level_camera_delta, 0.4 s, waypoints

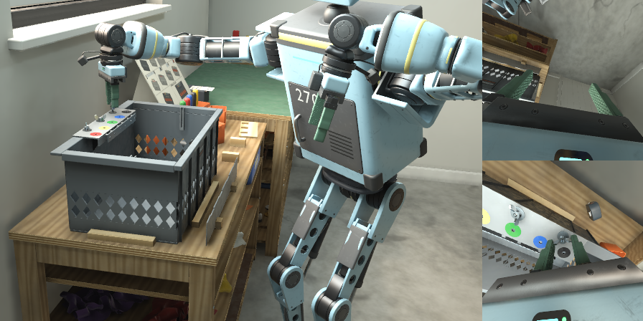R -383 429 1581, 0 100 0, -55 0 84, 33. L 181 319 1058, -21 98 0, -3 0 -100, 110. Base. Camera 703, 2 36 93, 100 -5 0

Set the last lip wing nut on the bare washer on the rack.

R500503500500522499487 L500501500500500500500 B500500500
